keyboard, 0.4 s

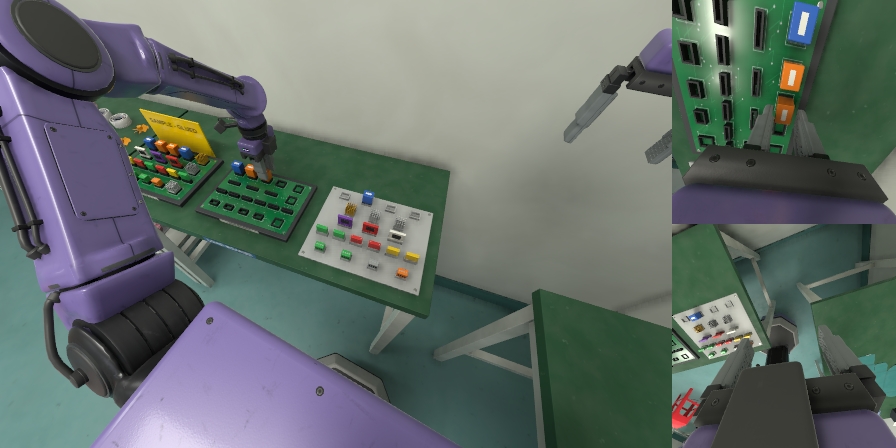R 405 221 304, 0 100 0, 89 0 -46, 94. L -201 489 534, 0 100 0, 35 0 94, 31. Camera 541, 0 82 58, 100 0 0

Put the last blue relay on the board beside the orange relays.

L> d81 r11 s22 z5
